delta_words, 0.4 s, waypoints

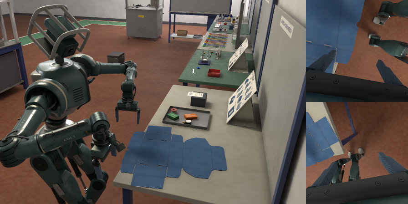R -170 671 864, 4 98 18, -33 18 -93, 110. L -135 764 1383, -3 100 0, -99 -3 12, 110. Base. Camera 903, 1 42 91, 100 -1 0

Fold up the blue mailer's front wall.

R right 70 down 73 away 90 tipaway 9 cw 5 tipleft 1 L up 1 B500500500
